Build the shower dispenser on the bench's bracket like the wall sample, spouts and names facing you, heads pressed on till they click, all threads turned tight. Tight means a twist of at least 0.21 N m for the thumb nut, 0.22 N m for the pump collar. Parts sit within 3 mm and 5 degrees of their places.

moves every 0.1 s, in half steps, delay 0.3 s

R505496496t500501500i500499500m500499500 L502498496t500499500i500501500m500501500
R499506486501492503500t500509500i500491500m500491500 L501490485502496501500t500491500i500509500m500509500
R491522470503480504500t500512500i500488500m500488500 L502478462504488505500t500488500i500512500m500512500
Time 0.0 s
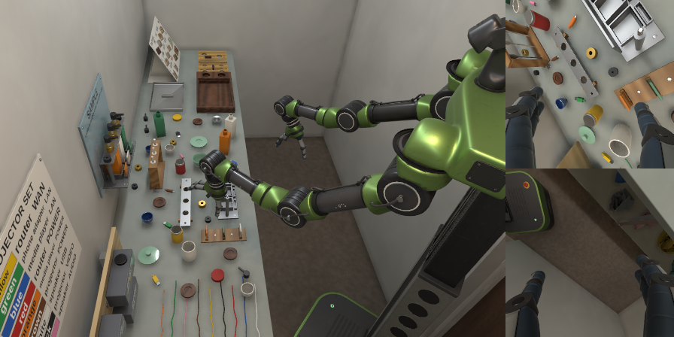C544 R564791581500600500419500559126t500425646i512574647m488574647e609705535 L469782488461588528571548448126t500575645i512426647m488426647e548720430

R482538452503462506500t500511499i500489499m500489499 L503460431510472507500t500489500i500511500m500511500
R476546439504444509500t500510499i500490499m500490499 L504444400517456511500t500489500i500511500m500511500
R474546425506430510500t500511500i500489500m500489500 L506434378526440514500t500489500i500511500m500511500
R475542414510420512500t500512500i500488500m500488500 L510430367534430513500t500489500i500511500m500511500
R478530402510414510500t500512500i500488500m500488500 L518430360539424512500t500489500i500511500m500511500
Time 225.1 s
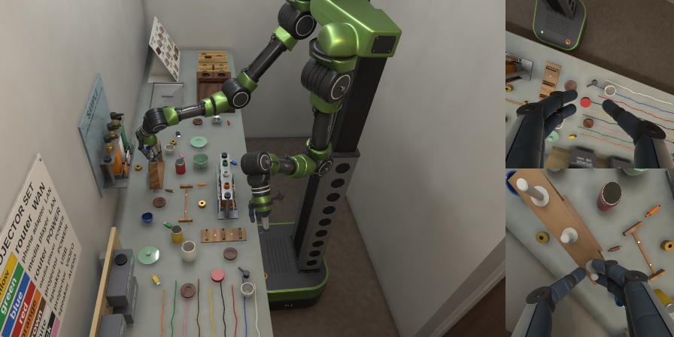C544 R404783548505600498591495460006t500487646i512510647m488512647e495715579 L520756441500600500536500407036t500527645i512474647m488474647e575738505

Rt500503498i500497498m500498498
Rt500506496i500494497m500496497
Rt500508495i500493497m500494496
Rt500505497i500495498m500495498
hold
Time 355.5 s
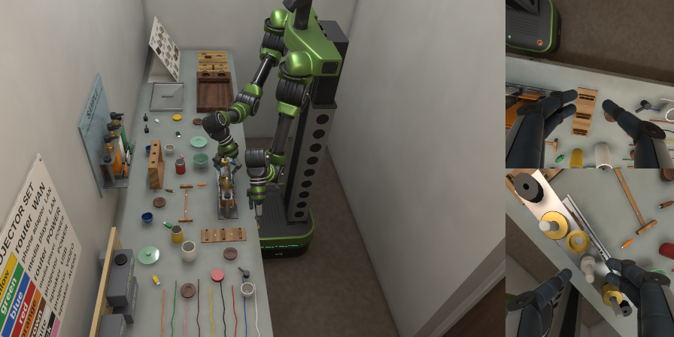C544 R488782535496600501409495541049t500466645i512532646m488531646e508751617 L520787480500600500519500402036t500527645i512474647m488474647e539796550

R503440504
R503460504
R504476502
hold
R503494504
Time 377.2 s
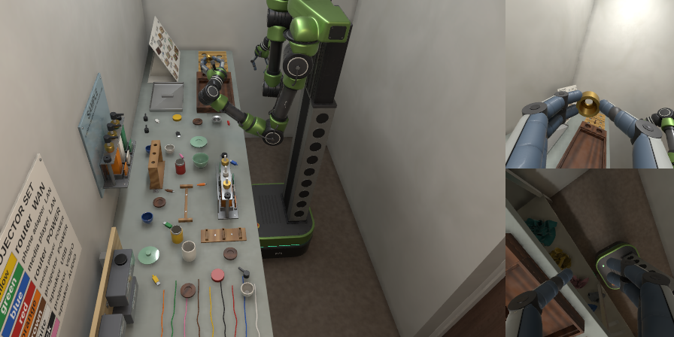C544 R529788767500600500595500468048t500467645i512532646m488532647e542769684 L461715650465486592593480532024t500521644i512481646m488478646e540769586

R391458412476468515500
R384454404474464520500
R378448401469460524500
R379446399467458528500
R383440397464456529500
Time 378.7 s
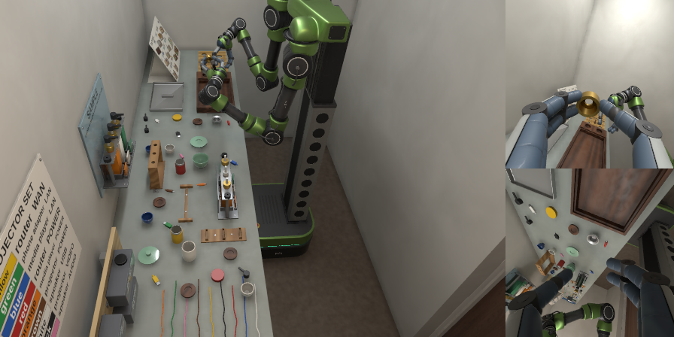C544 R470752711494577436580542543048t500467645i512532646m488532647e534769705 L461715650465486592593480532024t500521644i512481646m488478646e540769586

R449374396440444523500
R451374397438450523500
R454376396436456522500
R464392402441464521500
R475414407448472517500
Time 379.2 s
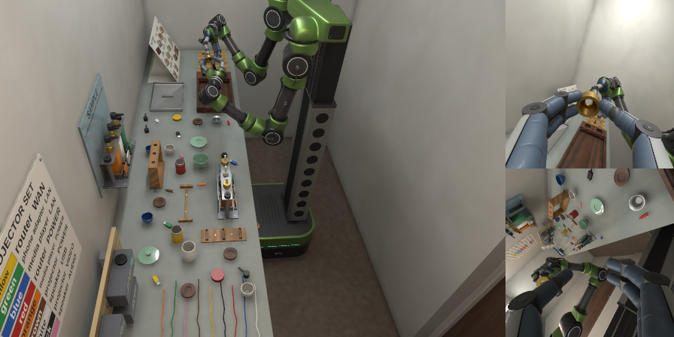C544 R458725688518547413547573549048t500467645i512532646m488532647e517765711 L461715650465486592593480532024t500521644i512481646m488478646e540769586

R492446414461482513500
R504474420472488510500
R514494431
R518502441
R515504458
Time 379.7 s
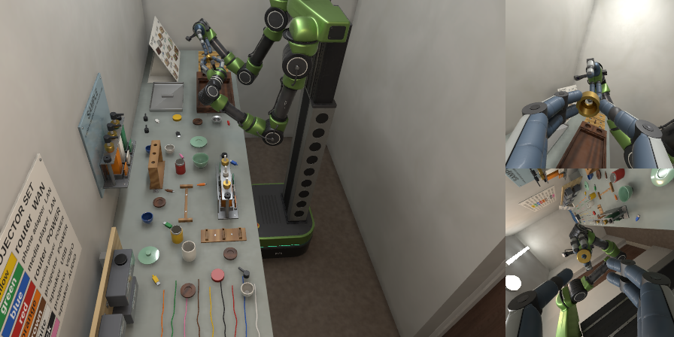C544 R454712671529523407531589532048t500467645i512532646m488532647e511763706 L461715650465486592593480532024t500521644i512481646m488478646e540769586

hold
hold
hold
hold
hold
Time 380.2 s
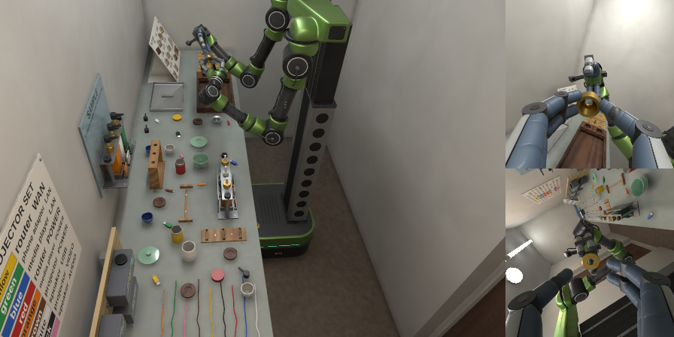C544 R456712664530521407530590530048t500467645i512532646m488532647e514765703 L462715650465486592593480532024t500521644i512481646m488478646e540769586

hold
R504498497
R505498496
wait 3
R508502486
R512506473
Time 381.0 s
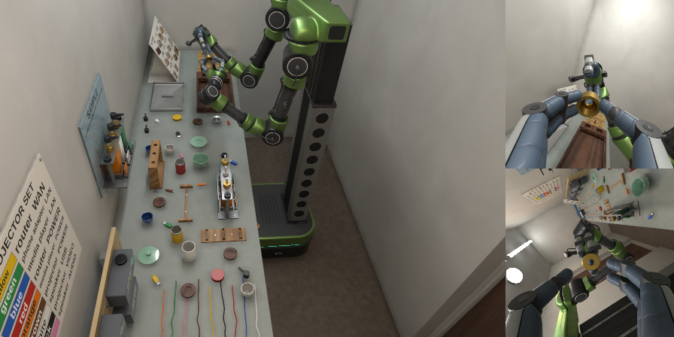C544 R456712664530521407530590530048t500467645i512532646m488532647e514765703 L461715650465486592593480532024t500521644i512481646m488478646e540769586

R516508461
R518508458
R516506461500500500500
R512506468
R509504480
hold
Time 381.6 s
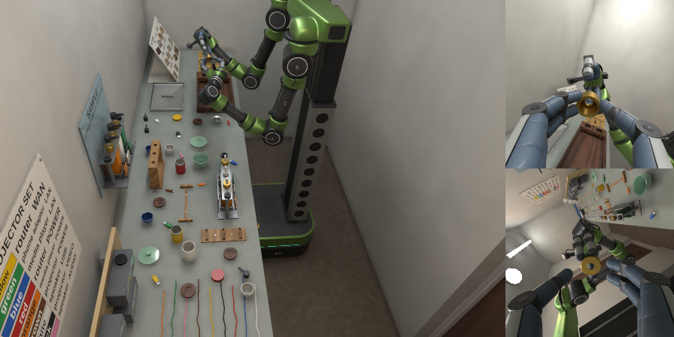C544 R458714658530521407530590530048t500467645i512532646m488532647e517766700 L461715650465486592593480532024t500521644i512481646m488478646e540769586

R505500496
Rt500504500i500496500m500496500
Rt500512500i500489500m500488500
Rt500512500i500489500m500488500
Rt500504500i500496500m500497500
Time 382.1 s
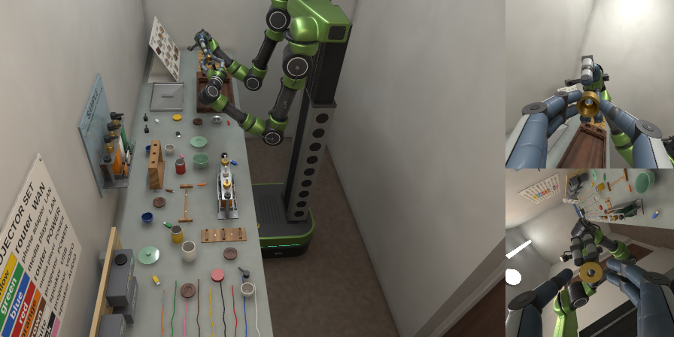C544 R459715655530521407531590530047t500468645i512532646m488531647e519767699 L461715650465486592593480532024t500521644i512481646m488478646e540769586

Rt500508498i500493499m500493498
Rt500520491i500485495m500484494
Rt500530485i500476491m500475490 Lt500482493i500515494m500521491
Rt500529485i500476490m500476490
Ri500475490 Lt500480493i500516494m500522491
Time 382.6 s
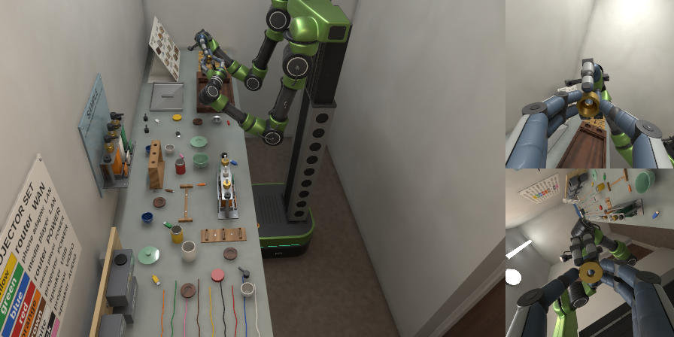C544 R459715655530521407531590530026t500478645i512522646m488521646e519767699 L461715650465486592593480532024t500521644i512481646m488478646e540769586

Rt500527487 Lt500477491i500518493m500524490
Rm500475490 Lt500473488i500521491m500526488
Li500520492
Lt500472487i500521491m500526488
hold
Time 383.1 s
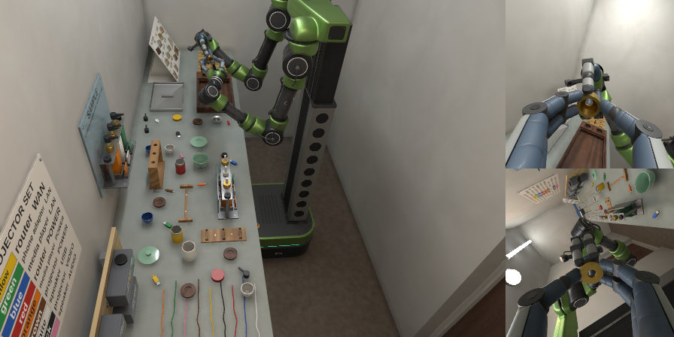C544 R459715655530521407531590530023t500481644i512521646m488520646e519767699 L461715650465486592593480532024t500521644i512482646m488479645e540769586

hold
Lt500485495i500511496m500514495
Lt500501500i500501500m500501500
Lt500501500i500499500m500499500
Lt500502500i500498500m500498500
Lt500503500i500497500m500497500
Lt500505500i500492500m500495500
Lt500505500i500492500m500494500
Lm500497500
hold
Lt500501501m500500501
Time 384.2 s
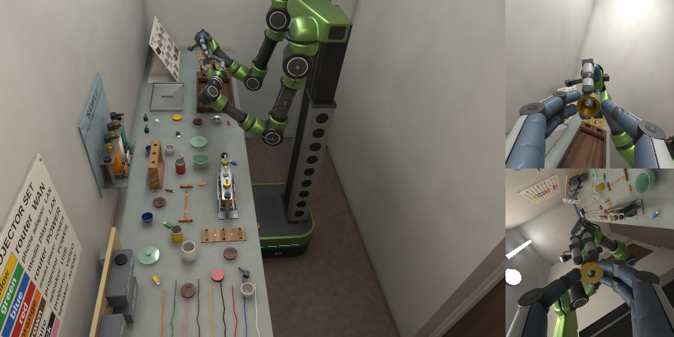C544 R459715655530521407531590530023t500481644i512521646m488520646e519767699 L461715650465486592593480532036t500527645i512475646m488474646e540769586

L507502488
Rt500526488m500476490 L515504467
L523506449
L525508441
L523508449
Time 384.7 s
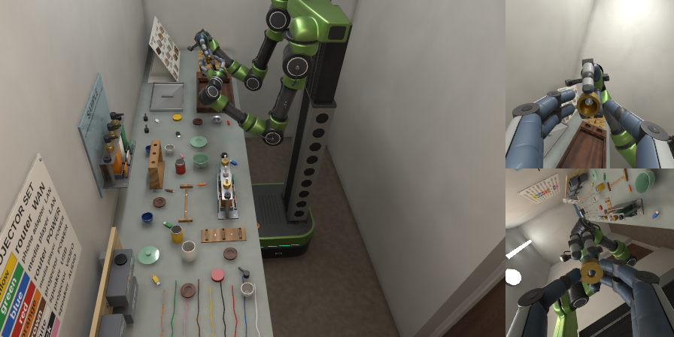C544 R459715655530521407531590530023t500481644i512521646m488520646e519767699 L462716647465486592593480532042t500530646i512471646m488471647e541769586

L516504466
hold
hold
hold
L503500499
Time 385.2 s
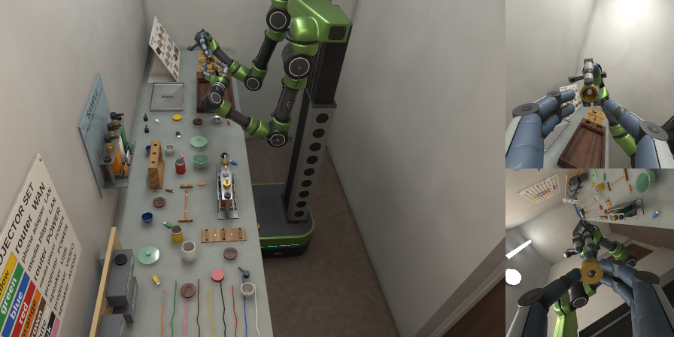C544 R459715655530521407531590530023t500481644i512521646m488520646e519767699 L465717639465486592593480532042t500530646i512471646m488471647e545769585

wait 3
L510508478500500491500
R502500496499500502500 L517518455499500481500
R502510476499498511500 L529530425498500461500
R503524452496498525500 L537538404496500444500
R503538427492494545500 L542542391497498428500
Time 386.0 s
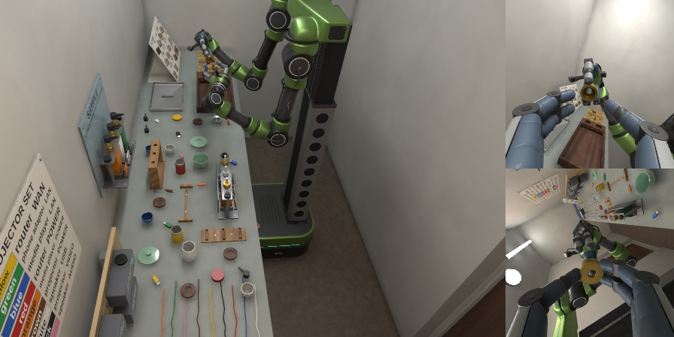C544 R459715655530521407531590530023t500481644i512521646m488520646e519767699 L466718637464487592592477532042t500530646i512471646m488471647e546769584

R502548411488492564500 L544544388497494421500
R501552405488490578500 L545544386497490417500
R501552405487490584500 L546546384496486414500
R503552406487488588500 L548546380495482416500
R503552406487486588500 L551548380495478416500
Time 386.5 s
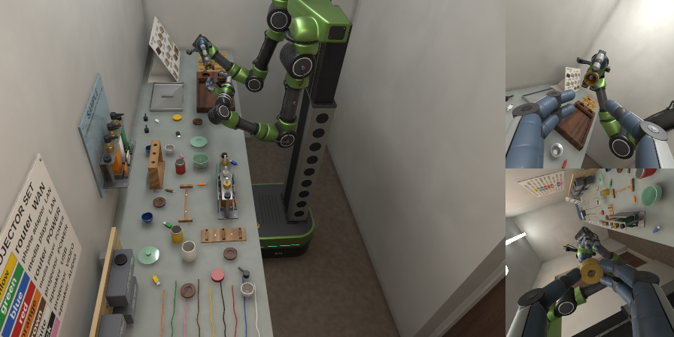C544 R459722641526525407501596526023t500481644i512521646m488520646e520767696 L473727616460507591571440536042t500530646i512471646m488471647e556770586

R502552403488486591500 L550550377494472418500
R500554402488486591500 L551552375496466418500
R501556401490486590500 L549552374494460422500
R502558399490486590500t500525489i500475489 L548552376495456425500
R503558397492486591500 L544550379496452427500
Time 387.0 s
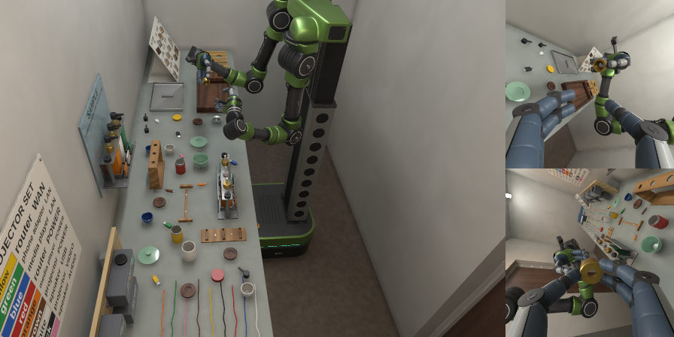C544 R458732625518531407449584518023t500481644i512521646m488520646e516766690 L481736594458531585528415545042t500530646i512471646m488471647e559770589

R504558395495486590500 L543550380496446430500
R505558396497484591500 L543550380496442435500
R506556399499484590500 L543550380495438436500
R507554402501482591500 L546550380495434441500
R510552405504480590500 L552550378496432444500
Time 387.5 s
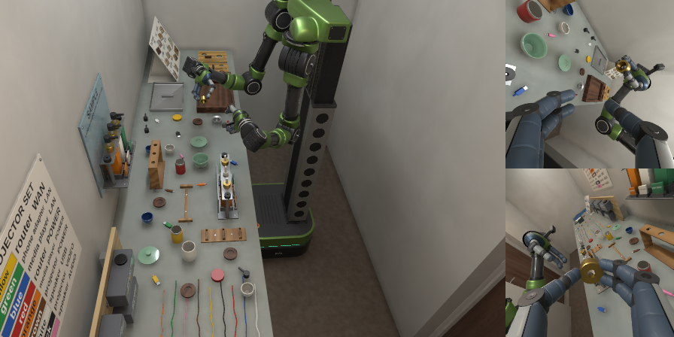C544 R458744604507534406408539508023t500480644i512521646m488520646e513764684 L489747570455555570470417546042t500530646i512471646m488471647e557770589

R510546410507478590500 L558550374494430447500
R512542414510478587500 L567550370493428449500
R515540417515476587500 L575548368491430452500
R516536420517474586500 L584546368488432455500
R517532425520472586500 L592542370486438458500
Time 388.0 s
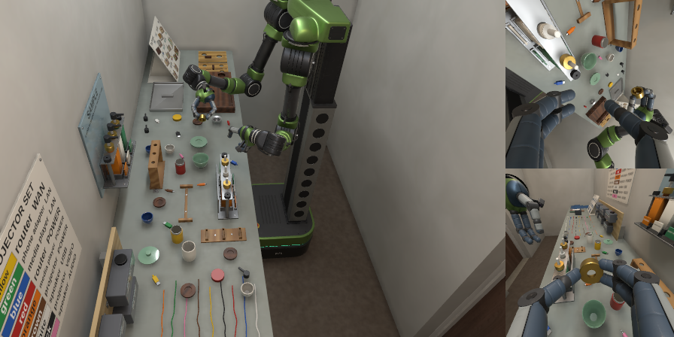C544 R458755584497537407402479495023t500480644i512521646m488520646e512762676 L498758545454574549425438524042t500530646i512471646m488471647e555770586

R518528428522470582500 L598538371485442460500
R520524433525466581500 L604532374485446460500
R520522436528464579500 L607526376485448460500
R522518442531462578500 L612520379485452460500
R523516444535460575500 L616516381486454458500
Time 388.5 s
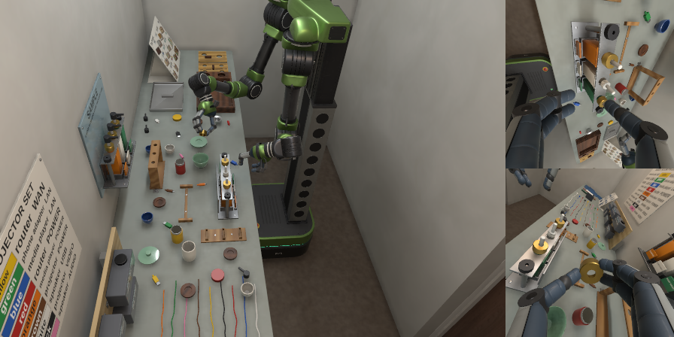C544 R461762569491544411432432473023t500480644i512521646m488520646e512760666 L514767519461589524408463490042t500530646i512471646m488471647e555770579

R526512448537456572500 L619510382487456457500
R525510452539452566500 L622504386487460457500
R528504456541450563500 L619498391488466462500
R528502460543446559500 L612494401490472468500
R530500464545442556500 L593494420493482476500
